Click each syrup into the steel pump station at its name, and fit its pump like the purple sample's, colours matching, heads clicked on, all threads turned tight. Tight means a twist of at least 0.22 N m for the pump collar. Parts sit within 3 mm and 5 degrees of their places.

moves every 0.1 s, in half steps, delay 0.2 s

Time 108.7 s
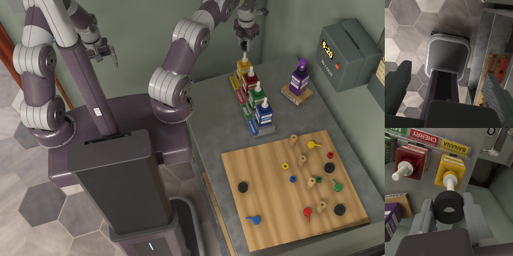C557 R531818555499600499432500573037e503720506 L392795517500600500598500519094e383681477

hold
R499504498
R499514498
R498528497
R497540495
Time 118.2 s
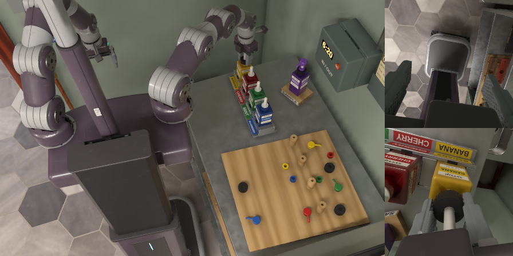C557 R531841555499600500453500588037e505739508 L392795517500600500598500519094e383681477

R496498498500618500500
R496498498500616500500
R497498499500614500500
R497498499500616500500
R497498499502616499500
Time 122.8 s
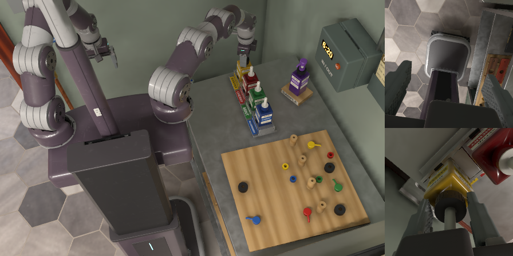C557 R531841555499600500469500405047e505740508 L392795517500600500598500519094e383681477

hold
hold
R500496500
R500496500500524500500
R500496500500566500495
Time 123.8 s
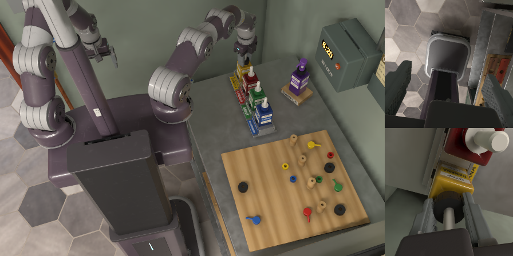C557 R531842555499600500416499446036e505740508 L392795517500600500598500519094e383681477

R500496500500562500500
R500496500500536500500
R500496500502522499500
R500496500502514499500
hold
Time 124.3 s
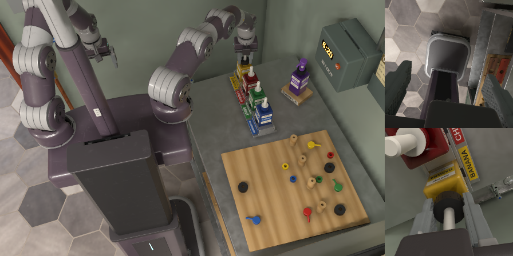C557 R531842555499600500400499503036e505740508 L391795517500600500598500519094e383681477

R500496500500506500500
hold
hold
hold
R499498498500500500500
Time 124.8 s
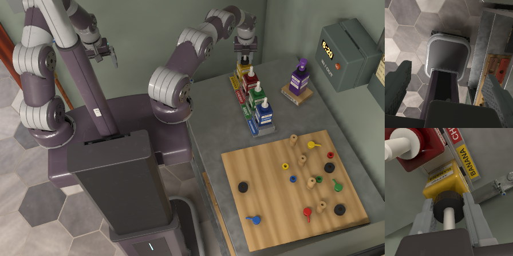C557 R531842555499600499400499507036e505740508 L391795517500600500598500519094e383681477

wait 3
R499498498500500500521
hold
R498498497
hold
R498490497
R498478497502500499500
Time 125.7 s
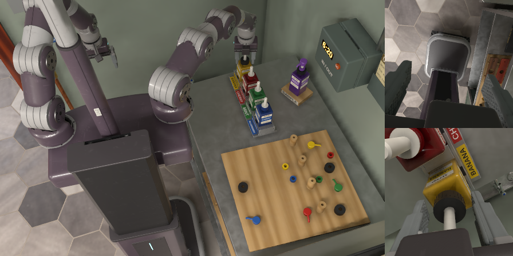C557 R531842555499600499400499507057e505740508 L392795517500600500598500519094e383681477

R498462489502496499500
R497444472500486500500
R496436449500472500500
R493436425500458500500
R491446406500448500500
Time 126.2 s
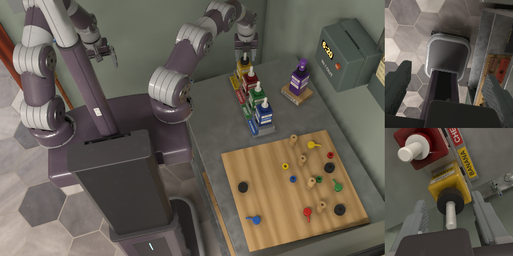C557 R531832551499600500400499498057e505726506 L392795517500600500598500519094e383681477

R488462396498444501500
R487482391497440499500
R489502390497438499500
R489518390498438501500
R489530390498438501500
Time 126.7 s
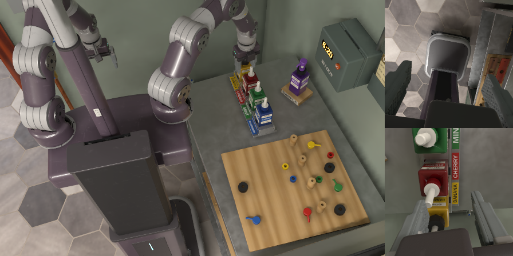C557 R529825525500600501413500450057e507708495 L391795517500600500598500519094e383681478

R488536393498440501500
R488538393497440499500
R488538393499440498500
R488538396500440500500
R488538396500440500500
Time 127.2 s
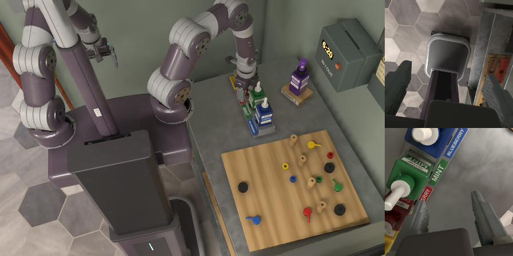C557 R527834498500600500452500412057e514709484 L392795517500600500598500519094e383681478

R489538395499440498500e513534432 Le501500502
R489538395499440498500e498538418 Le502500503
R488540393500440500500e490542411 Le502500503
R490540392500440500500e482542406 Le502500503
R491538394500440500500e477542405 Le502500503
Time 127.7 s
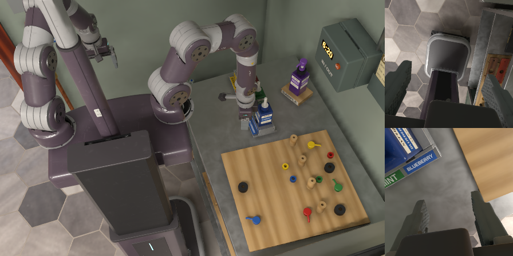C557 R525844471500600500504500400057e517718467 L391795517500600500598499519094e383681478

R491536394500438500500e475542406 Le502498503
R494536395500440500500
R496538394500440500500
R494538395498440501500e504540407
R494538395497442499500e506538408 Le502500499
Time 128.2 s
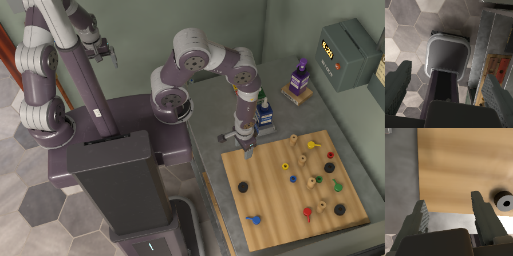C557 R522855445499600501554501416057e518728443 L392795517500600500598499519094e383681479

R494536399497444499500
R497530411499450498500e492532423
R494520439499464498500e504522444
R499512463497480499500e505514469 Le502502499
R502504483497490499500
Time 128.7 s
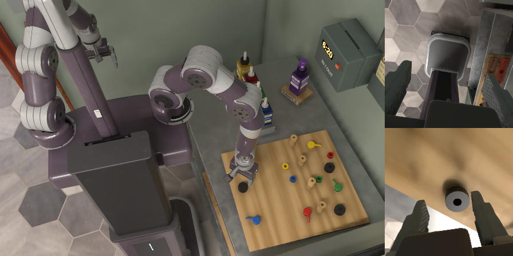C557 R520864422499600502586502448057e519736421 L391795517500600501598499519094e383681478

hold
hold
hold
hold
hold
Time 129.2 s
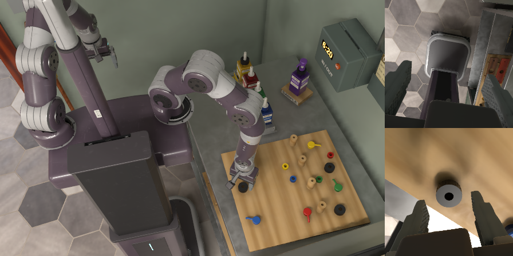C557 R521864420499600500588501452057e519737420 L392795517500600500598500519094e383681478

R500500500
hold
hold
hold
R498512501
R498526501
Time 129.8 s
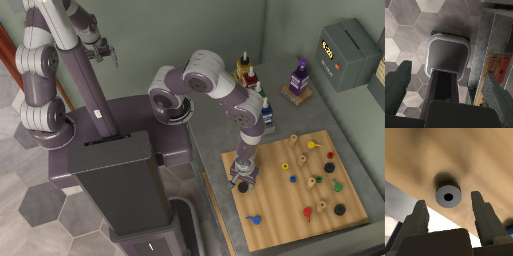C557 R521864420499600500588501452057e519737420 L392795517500600501598500519094e383681478

R498534501
R499532498
R499528498
R497520499
hold
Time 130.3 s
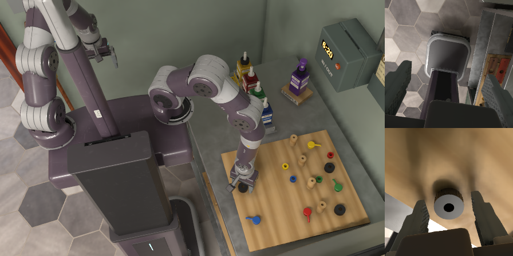C557 R521872420499600500588501452057e520745420 L392795517500600501598500519094e383681478

hold
hold
R500500500
hold
hold
R497498499500500500477
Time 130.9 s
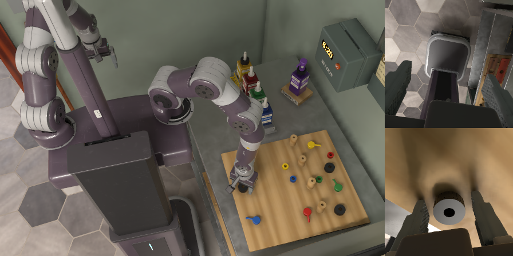C557 R521874420499600500588501452057e520747420 L392795517500600501598500519094e383681478

hold
hold
hold
hold
R498498501500500500497e515500494
Re532500488
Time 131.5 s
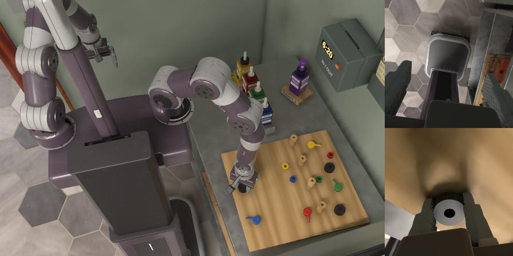C557 R521874420499600500588501452037e520746420 L392795517500600501598500519094e383681478

Re538502485
Re538502482
Re537506483
Re537506483
Re535506484
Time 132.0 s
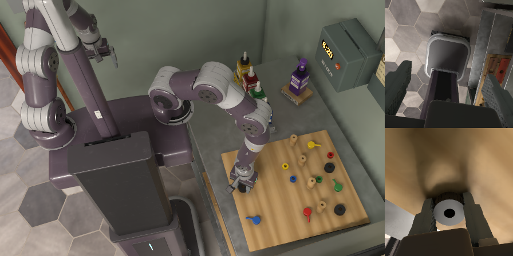C557 R521874420499600500588501452037e527747418 L392795517500600501598500519094e383681478

Re537504483
Re537504483
Re537504483
Re538504482
Re538504482
R498494501e593512464 Le501500502
R498482504500498500500
